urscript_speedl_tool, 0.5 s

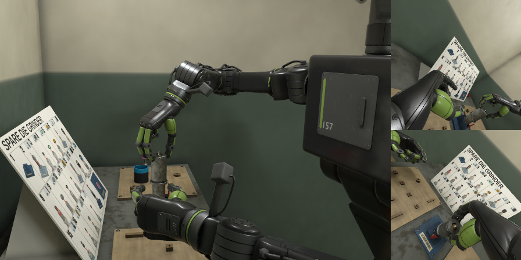R -89 255 905, 1 100 0, -83 1 -55, 32, tips 15 22 124, 23 69 125, 6 69 125, -10 43 56, -22 42 51. L -68 253 656, -15 0 99, 99 0 15, 25, tips 15 -19 124, 15 -74 125, 7 -43 74, -10 -40 66, -21 -39 59. Base. Camera 415, 0 20 98, 100 -2 0

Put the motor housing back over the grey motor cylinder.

speedl(in_tool([-0.001, 0.002, -0.001, -0.01, 0.00, 1.25]), a=5) # right
rq_move(206) # right
set_thumb([-0.005, -0.037, 0.011]) # right
set_index([0.003, 0.022, 0.006]) # right
set_middle([0.000, 0.016, 0.005]) # right
set_ring([0.000, 0.000, 0.000]) # right
set_little([0.000, 0.000, 0.000]) # right
speedl(in_tool([0.000, 0.000, -0.001, 0.00, 0.00, 0.00]), a=5) # left
rq_move(190) # left
set_thumb([0.000, 0.000, 0.000]) # left
set_index([0.000, 0.000, 0.000]) # left
set_middle([0.000, 0.000, 0.000]) # left
set_ring([0.000, 0.000, 0.000]) # left
set_little([0.000, 0.000, 0.000]) # left
set_base([0.000, 0.000, 0.000])
